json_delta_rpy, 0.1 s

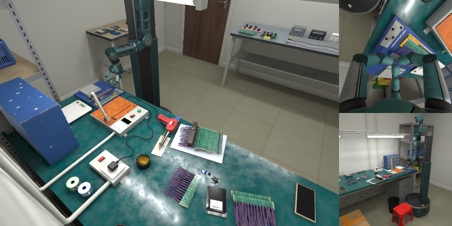R 176 -256 829, 13 -32 -94, 75 -59 30, 12, tips 0 -14 136, 12 7 136, -12 7 136. Base. Camera 1396 -67 1560, -74 14 -66, 19 98 0

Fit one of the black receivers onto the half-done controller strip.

{"arm": {"position": {"x": -0.8, "y": 2.4, "z": -1.0}, "rotation": {"roll": 0.9, "pitch": 1.1, "yaw": 2.5}}}
